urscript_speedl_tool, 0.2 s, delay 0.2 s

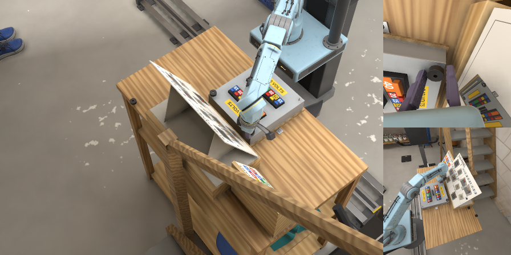R 113 1528 936, 0 100 -1, -48 -1 -88, 36. Base. Camera 1613, -5 84 54, 100 6 0

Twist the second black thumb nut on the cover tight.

speedl(in_tool([0.031, -0.007, 0.000, 0.02, -0.02, -2.08]), a=5)
rq_move(127)
set_base([0.000, 0.000, 0.00])
